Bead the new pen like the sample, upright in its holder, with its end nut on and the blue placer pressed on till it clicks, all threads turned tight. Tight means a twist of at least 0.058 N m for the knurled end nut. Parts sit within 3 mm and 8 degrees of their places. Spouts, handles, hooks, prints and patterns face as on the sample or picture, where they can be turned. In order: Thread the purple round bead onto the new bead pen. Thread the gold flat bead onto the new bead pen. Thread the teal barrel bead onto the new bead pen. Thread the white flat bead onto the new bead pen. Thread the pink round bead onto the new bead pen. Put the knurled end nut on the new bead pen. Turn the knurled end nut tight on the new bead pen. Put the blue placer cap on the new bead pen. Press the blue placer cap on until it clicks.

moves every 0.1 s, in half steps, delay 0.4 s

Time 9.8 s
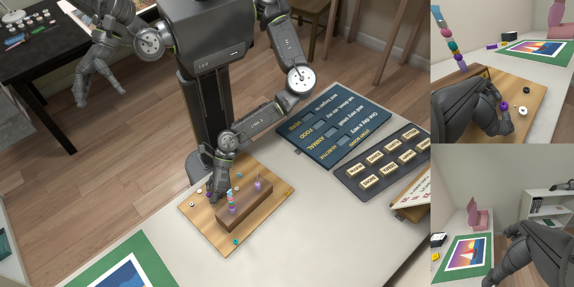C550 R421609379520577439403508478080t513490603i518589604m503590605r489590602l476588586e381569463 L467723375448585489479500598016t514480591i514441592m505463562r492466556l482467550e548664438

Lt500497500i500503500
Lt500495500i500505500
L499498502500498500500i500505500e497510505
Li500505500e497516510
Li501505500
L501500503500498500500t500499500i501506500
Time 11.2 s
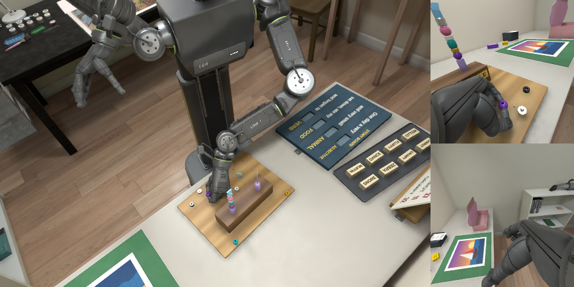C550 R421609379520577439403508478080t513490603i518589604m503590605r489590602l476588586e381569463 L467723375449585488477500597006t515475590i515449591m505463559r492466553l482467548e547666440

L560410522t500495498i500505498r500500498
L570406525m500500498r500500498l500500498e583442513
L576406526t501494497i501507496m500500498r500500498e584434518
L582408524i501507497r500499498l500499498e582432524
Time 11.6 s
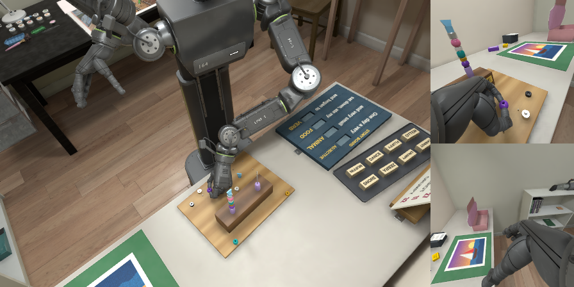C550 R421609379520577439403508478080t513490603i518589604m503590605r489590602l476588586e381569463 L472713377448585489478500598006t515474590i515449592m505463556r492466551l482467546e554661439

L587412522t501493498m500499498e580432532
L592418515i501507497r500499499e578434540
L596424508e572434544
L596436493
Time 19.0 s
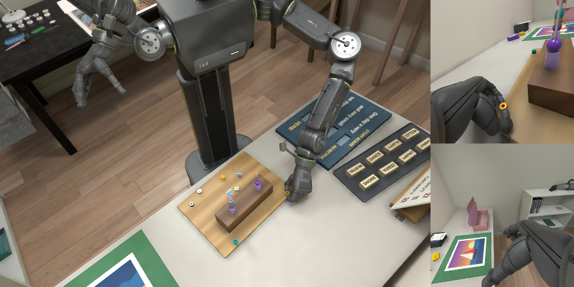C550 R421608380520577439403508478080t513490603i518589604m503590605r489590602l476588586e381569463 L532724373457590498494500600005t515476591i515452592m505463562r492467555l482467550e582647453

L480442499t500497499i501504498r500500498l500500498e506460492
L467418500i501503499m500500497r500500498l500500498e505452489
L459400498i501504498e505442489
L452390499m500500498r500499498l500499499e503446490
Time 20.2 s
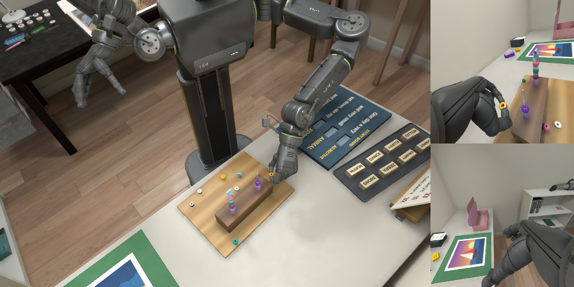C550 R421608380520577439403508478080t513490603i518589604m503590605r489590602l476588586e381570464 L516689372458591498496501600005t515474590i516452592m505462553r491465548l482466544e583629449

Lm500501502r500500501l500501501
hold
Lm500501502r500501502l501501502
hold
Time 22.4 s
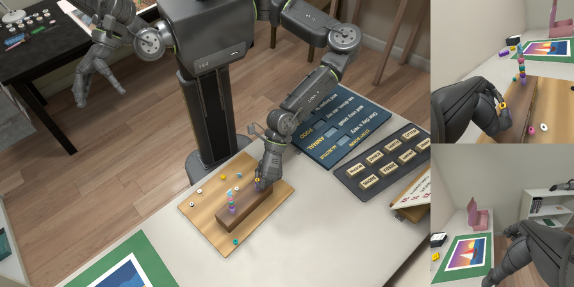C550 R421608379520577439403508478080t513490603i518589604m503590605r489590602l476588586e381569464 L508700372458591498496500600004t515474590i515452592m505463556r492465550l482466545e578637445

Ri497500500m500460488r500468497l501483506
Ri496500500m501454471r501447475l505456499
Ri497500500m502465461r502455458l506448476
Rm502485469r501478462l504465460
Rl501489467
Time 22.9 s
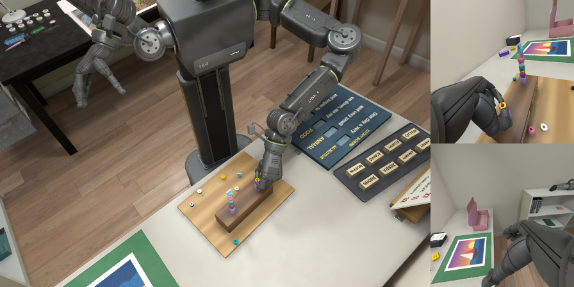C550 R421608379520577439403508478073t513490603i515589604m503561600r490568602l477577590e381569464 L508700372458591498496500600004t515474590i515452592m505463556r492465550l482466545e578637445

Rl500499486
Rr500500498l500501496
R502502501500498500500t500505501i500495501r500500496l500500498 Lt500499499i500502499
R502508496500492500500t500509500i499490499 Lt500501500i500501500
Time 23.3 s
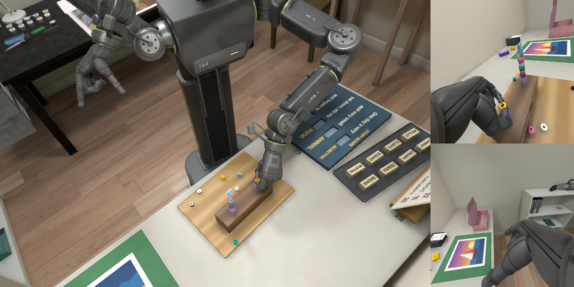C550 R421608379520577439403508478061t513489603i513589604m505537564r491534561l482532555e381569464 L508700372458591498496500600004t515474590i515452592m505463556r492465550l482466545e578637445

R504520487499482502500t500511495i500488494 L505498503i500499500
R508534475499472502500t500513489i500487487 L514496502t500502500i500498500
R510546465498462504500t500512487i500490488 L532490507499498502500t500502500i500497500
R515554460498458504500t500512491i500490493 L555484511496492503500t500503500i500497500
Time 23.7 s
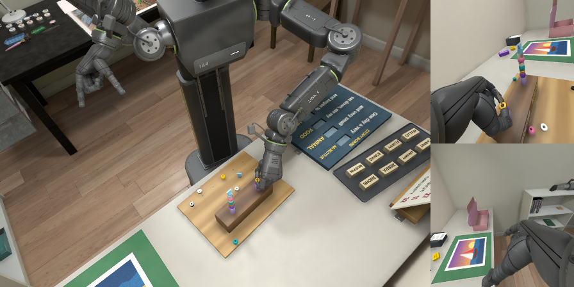C550 R421609379522577439403508475049t513496604i513580604m505537562r491534556l482533551e381570463 L508700372458591498496500600005t515475590i515451592m505463556r492465550l482466545e578637445

R515556459498454504500t501511496i501490498 L575476518495482506500t499503500i499494500m500500502r500500502l500500501
R520556459498454504500t501510499i501495500 L588470529490472511500t499501500m500500504r500500503
R522556459498454504500t501504499i501495500 L593468538487464514500m500500505r500500503l500500501e566518589
R524558458498454504500i500497500 L595466543484462515500t500499500m500500504r500500503l500500501
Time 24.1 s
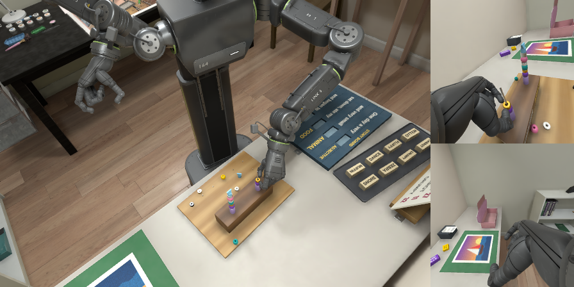C550 R423618372533577445411506455026t513512591i513566592m505537562r491534556l482532550e375575458 L514699373457590496493501600010t515478590i515448592m505463556r492465550l482466545e581636448

R524560458497454505500t500499500i500497500 L594464545484460515500l500500501
R527562458497454505500t500501500 L596464546487460514500l500500501
R530564457498454504500t499500500i500498500 L593464547487460514500m500500501r500500501l500500501
R534566456498454504500t500505499i501494498m500500498r500500498l501501498e489542444 L592462549486460515500l500500501e533506598
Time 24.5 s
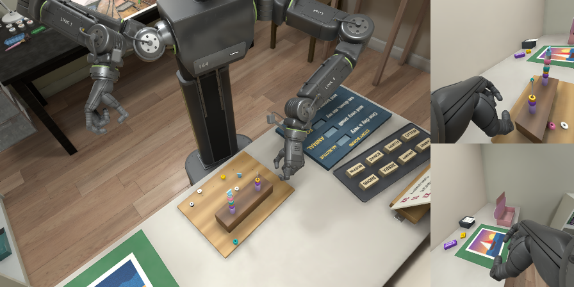C550 R427626366544577454424504435017t514518590i514560592m505537562r491534556l482532550e368584451 L528694377453587482475506597012t514479590i514444592m505464561r492465553l482466546e592639462

R536566457496454503500t500501500i500499500m499500500r500500499l501500500 L589462549484460515500l500500501e528500595
R540568459496454503500t501501500i500502500 L587460550484460515500r500501501l500500501
R542570458498454504500m500500501r500500501 L585460550486460515500l500500501
R546572460498454504500 L583460549486460515500
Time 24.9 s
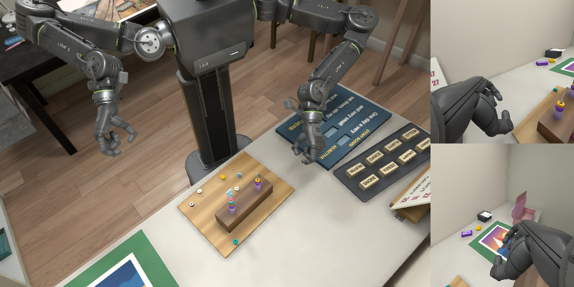C550 R432638358553578467445502416015t514519590i514556591m505537562r491534556l482533550e365592442 L544687384453580464452511587012t514478590i514443592m505464562r492465554l482466548e599642480

R550574460498454504500 L581462548487460514500l501501502
R554576462498454504500 L580462547485460513500
R557578461498456504500 L578460546485460513500l500500501
R554580462496456503500 L576460545484462515500
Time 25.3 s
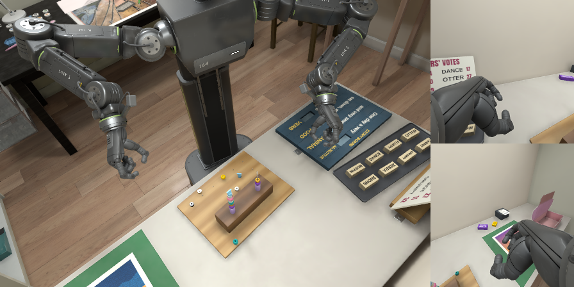C550 R441651351559580484474500404014t515520590i514558591m505537562r491534556l482532550e365601430 L561679393457571444430513570012t514478590i514443592m505464562r492466555l482466549e603641496

R553584463498456504500 L570462540487464514500
R558586468498454504500 L561468536488468512500l501500500
R566586469498454504500 L548476530489474508500
R567586470498454504500 L536482522492480507500
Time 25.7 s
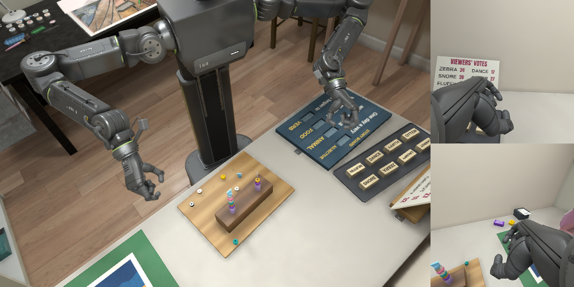C550 R450663345559581498497499400014t515520590i514558591m505537562r491534556l482532550e366627418 L574673399466564431416512553012t514478590i514443592m505464562r492466556l482467550e603639508

R567588472496454503500 L524488514496486505500
R566590474498454504500 L514492509
R564590473498454504500
R562590472498456504500
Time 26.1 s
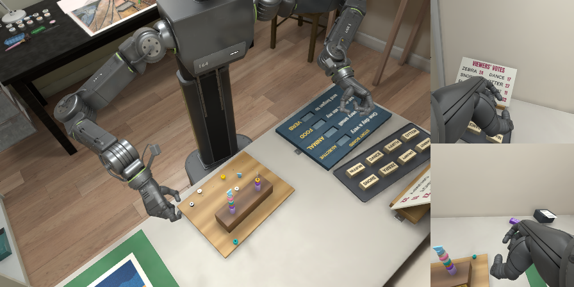C550 R461680339555582515528499404015t515520590i514558591m505537562r491534556l482532550e378654411 L584668404475557421407509536012t514478590i514443592m505464562r492466556l482467550e603636515

R561590474496456503500
R560590476496456503500
R557586478497458505500
R552576480497462505500
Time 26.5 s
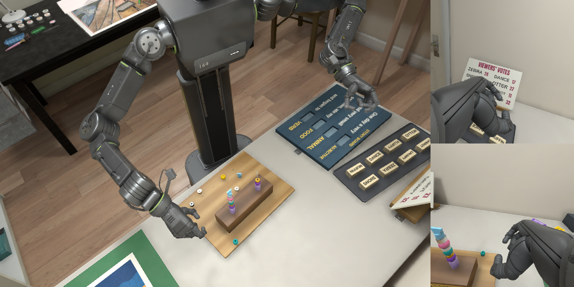C550 R472696334548583529553499415015t515520590i514558591m505537562r491534556l482532550e394665403 L585667405477556421406509534012t514478590i514443592m505464562r492466556l482467550e603635516

R542560487498468504500
R528544491496476503500
R518528495497486501500
R510516498497492501500
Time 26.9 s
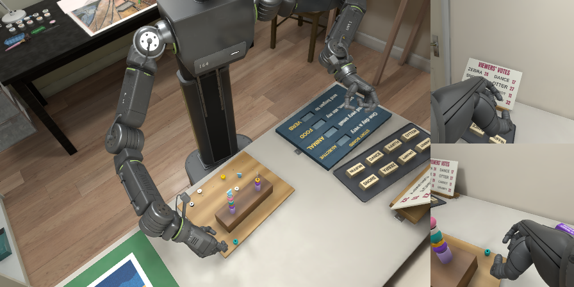C550 R481710331538584538571500429015t515520590i514558591m505537562r491534556l482532550e414669396 L585667405477556421406509534012t514478590i514443592m505464562r492466556l482467550e603635516

R504508500
R500504500499498502500
R499500502
L499498502
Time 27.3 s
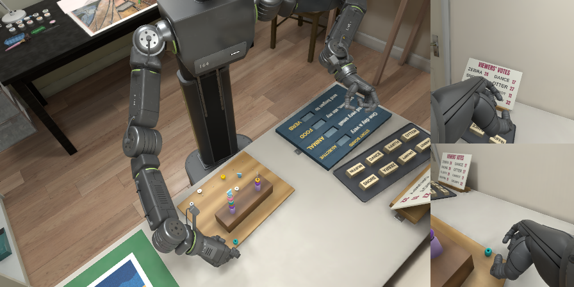C550 R485716329533585542579500438015t515520590i514558591m505537562r491534556l482532550e426667392 L585667405477556421406509534012t514478590i514443592m505464562r492466556l482467550e603635516

hold
hold
hold
hold
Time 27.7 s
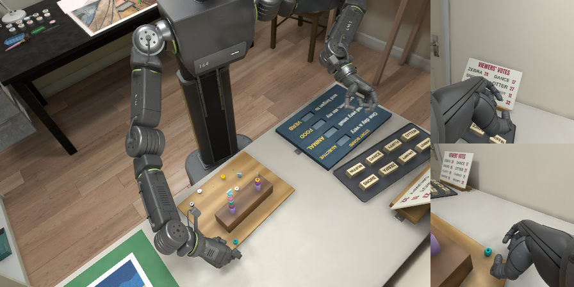C550 R485717329532585542579500439015t515520590i514558591m505537562r491534556l482532550e427666392 L585667405477556421406509534012t514478590i514443592m505464562r492466556l482467550e603635516

R498496504 L496498500
hold
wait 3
R506504512
R512512521
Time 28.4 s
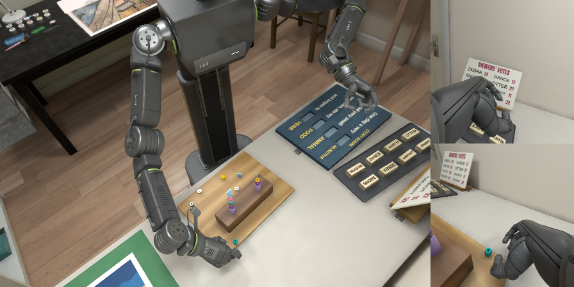C550 R485716329532585542579500439015t515520590i514558591m505537562r491534556l482532550e426667392 L585667405477556421406509534012t514478590i514443592m505464562r492466556l482467550e603636516

R517522530
R517528530500502500500
R513528524
R508524515
hold
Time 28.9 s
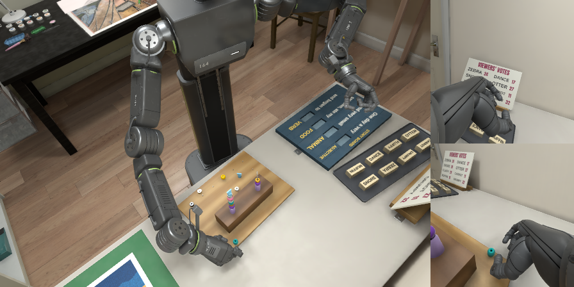C550 R487718332532585542579500439015t515520590i514558591m505537562r491534556l482532550e425669394 L585667405476556421406509534012t514478590i514443592m505464562r492466556l482467550e603636516

hold
hold
hold
Rt500505500i500495500
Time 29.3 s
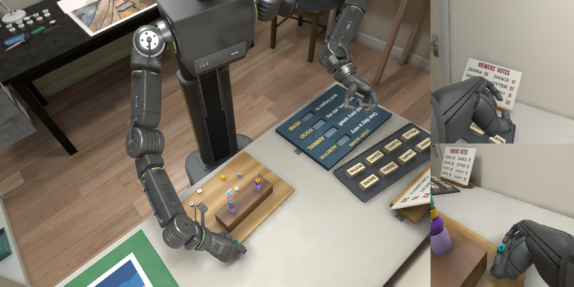C550 R489723335532585542579500438015t515520590i514558591m505537562r491534556l482532550e425672396 L585667405477556421406509534012t514478590i514443592m505464562r492466556l482467550e603636516

hold
R499498502500502500500
Ri501495500
Rt500501500
R499500502500502500500t500502500i501495500
Rt500501500i500497500
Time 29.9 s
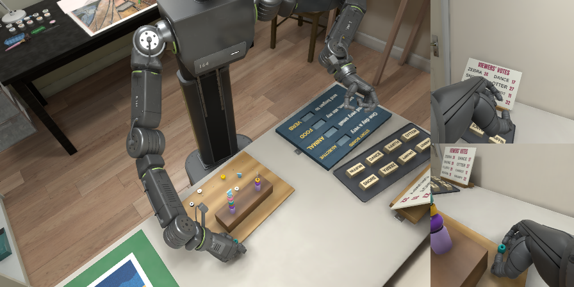C550 R489723335533585542578500438008t515525590i515554591m505537562r491534556l482532550e425672396 L585667405477556421406509534012t514478590i514443592m505464562r492466556l482467550e603636516

R499498502t500501499i500498499r500500499l500500499
R496490503t500503498i500496497m500500498r500500498l500500498
R491480505498498499500t501505497i501494496m500500497r500500497
R472464511498500499500l501500498
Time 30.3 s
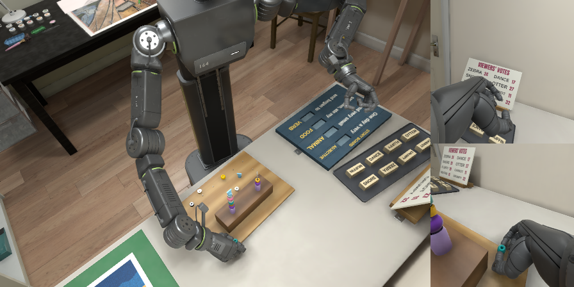C550 R489723335533585541578500437005t515526591i515550592m505537562r491534556l482532550e425672396 L585667405477556421406509534012t514478590i514443592m505464562r492466556l482467550e603636516

R451452519501506498500t501506498i501494498m500500497r500500498l501501498
R431436529501512498500r500500498
R421424540501518498500m500500497r500500498l500500498e377486534
R420416551500520500500t500507498i501493497r500500498l500500498
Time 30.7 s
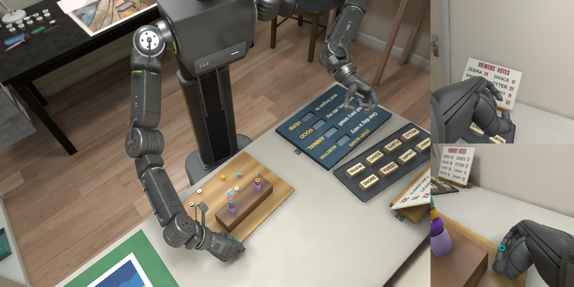C550 R489721335533585541578500437004t515526590i515550591m505537560r491534554l482533548e422672396 L585667405476556421406509534012t514478590i514443592m505464562r492466556l482467550e603636516

R429412559502524501500
R445408569503528499500m500500498r500500498l500501498
R461406577503532499500
R486410584501534498500
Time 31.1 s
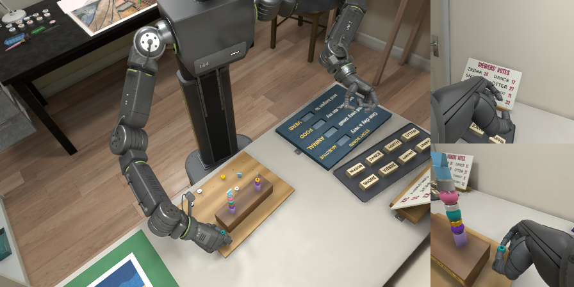C550 R477710340536585538573499431004t515526590i515549592m505537557r491534551l482533546e401670402 L585667405476556421406509534012t514478590i514443592m505464562r492466556l482467550e603636516

R510416589501538498500m500501498r500501498l500501499
R540428588501540498500
R562440583503542499500
R583458571501542498500
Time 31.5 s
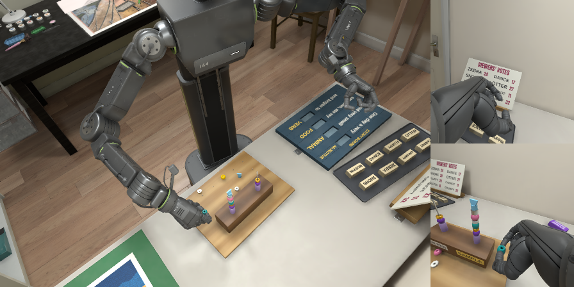C550 R468693353543585530557500418004t515526590i515549592m505537555r492533549l482534544e382661410 L584667405476556421406509534012t514478590i514443592m505464562r492466556l482467550e603636516

R598472558501544498500
R607486540501542498500r500501499e613584459
R609496528501540498500e620558449
R598504518499532497500e606530451
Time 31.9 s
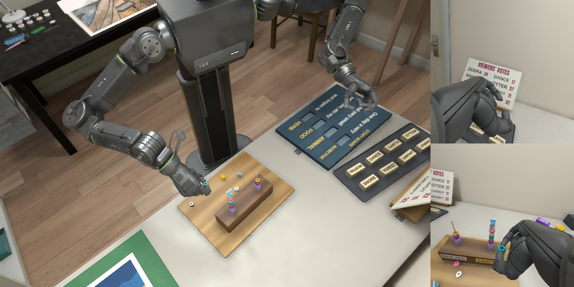C550 R475683365548585521539500408005t515526590i515549592m505538553r492534548l482535543e380659412 L584667405477556421406509534012t514478590i514443592m505464562r492466556l482467550e603636516

R579508511498526499500e586508455
R556508507498518499500e558490461
R538506505500512500500e537476464
R521504501e519476474
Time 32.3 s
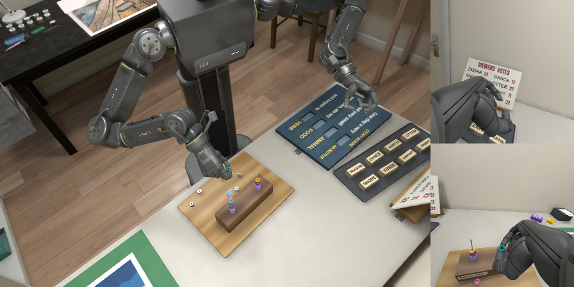C550 R494681372552585509515501401005t515526590i515549592m505538553r492535547l482535543e399671404 L585667405477556421406509534012t514478590i514443592m505464562r492466556l482467550e603636516

R511502501500504500500e510482483
hold
hold
hold
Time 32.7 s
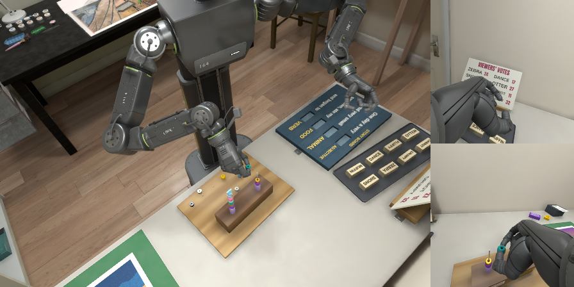C550 R504683372553585502504500400005t515526590i515549592m505538553r492535547l482535543e407668398 L585667405477556421406509534012t514478590i514443592m505464562r492466556l482467550e603636516

R509502500
R519506498e519502493
R523512498e521500492
R519516498e515496492
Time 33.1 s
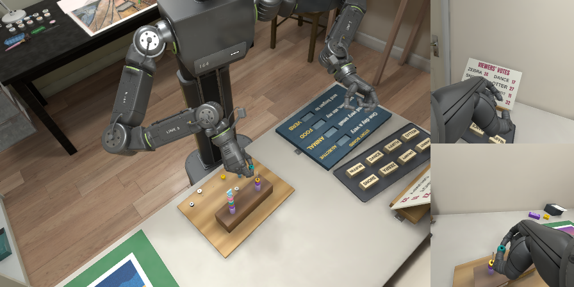C550 R505683372553585502503500400005t515526590i515549592m505538553r492535547l482535543e408667397 L585667405477556421406509534012t514478590i514443592m505464562r492466556l482467550e603636516

R511524501e504496495
R504532502e498498499
R499544502e493506505
R497554501e492514512
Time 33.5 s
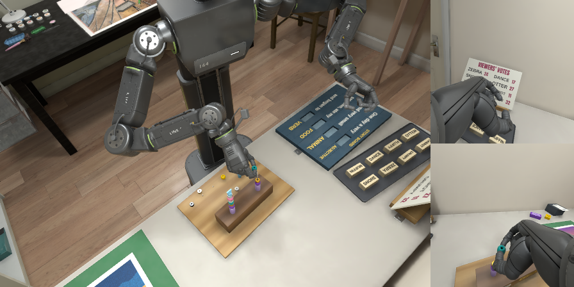C550 R508684372553585502503500400005t515526590i515549592m505538553r492535547l482535543e411667396 L585667405477556421406509534012t514478590i514443592m505464562r492466556l482467550e603636516

R497552501
R496540503
R497522501
hold
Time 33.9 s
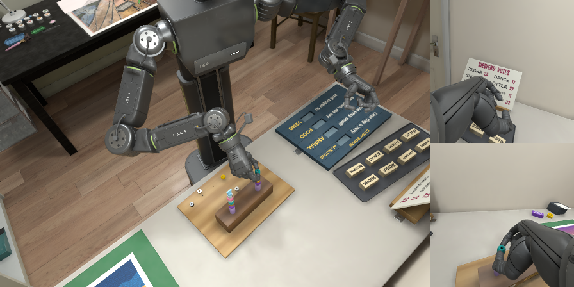C550 R509692372553585502503500400005t515526590i515549592m505538553r492535547l482535543e410668396 L585667405476556421406509534012t514478590i514443592m505464562r492466556l482467550e603636516

hold
hold
hold
hold
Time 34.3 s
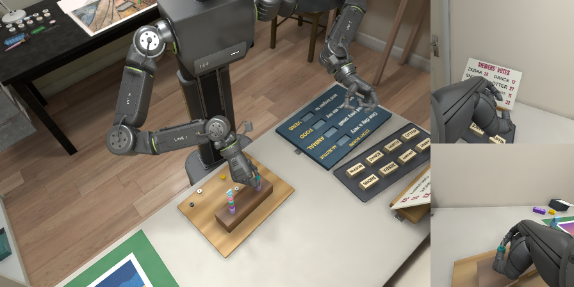C550 R509697372553585502503500400005t515526590i515549592m505538553r492535547l482535543e410670398 L585667405477556421406509534012t514478590i514443592m505464562r492466556l482467550e603636516

hold
hold
hold
hold
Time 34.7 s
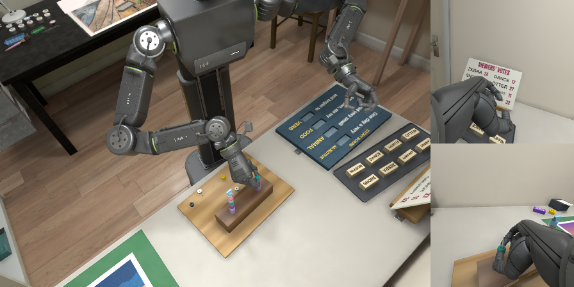C550 R509697372553585502503500400005t515526590i515549592m505538553r492535547l482535543e410670398 L585667405476556421406509534012t514478590i514443592m505464562r492466556l482467550e603636516

hold
hold
hold
hold
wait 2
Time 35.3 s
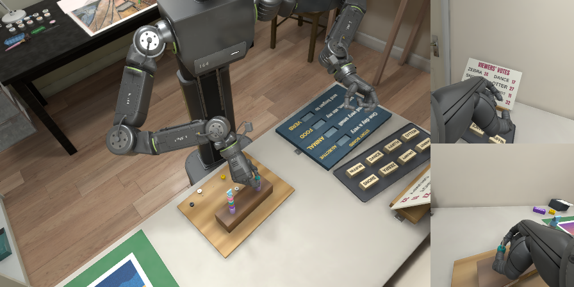C550 R509697372553585502503500400005t515526590i515549592m505538553r492535547l482535543e410670398 L585667405476556421406509534012t514478590i514443592m505464562r492466556l482467550e603636516

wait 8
Rt500506498i502492496r500501500
hold
hold
hold
hold
hold
hold
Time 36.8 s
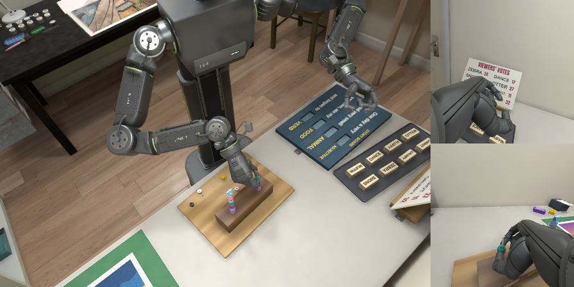C550 R509697372553585502503500400005t515526590i516549592m505538553r492536547l482535543e410670398 L585667405476556421406509534012t514478590i514443592m505464562r492466556l482467550e603636516

hold
Rt500505499i500495497
R497500501t500502499i500498499
R488498501t500499500i500501500
R475492501t500498500
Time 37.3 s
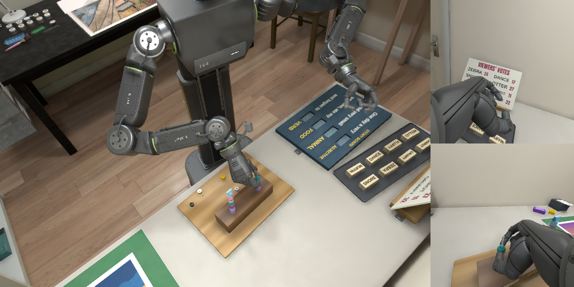C550 R509697372553585502503500400005t515526590i516549592m505538553r492536547l482535543e410670398 L585667405476556421406509534012t514478590i514443592m505464562r492466556l482467550e603636516

R454480503501506503500t500498500i500502500
R439466506502512505500t500497500i500502500e461472499
R441458507504518506500t499495500i499507500m500499502r500500501l500500501e468454484
R457454511503518508500t500498500m500500505r500500503l500499503e482402454
